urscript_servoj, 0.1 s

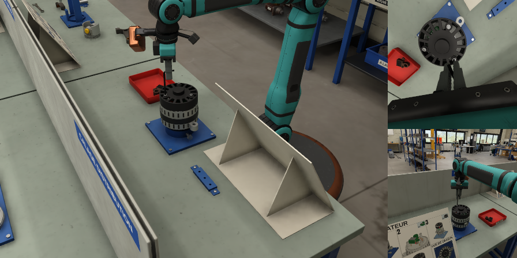R joints -11 -12 102 0 90 24, 522 93 253, 0 0 -100, 23 97 0, 6. Base. Camera 765 1186 894, -23 -76 -61, -96 29 -1
servoj([-0.1981, -0.2115, 1.7796, 0.0008, 1.5670, 0.4276])
rq_move(240)
set_base([0.000, 0.000, 0.0000])

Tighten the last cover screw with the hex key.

servoj([-0.2031, -0.2079, 1.7784, -0.0012, 1.5657, 0.8072])
rq_move(255)
set_base([0.000, 0.000, -0.0002])
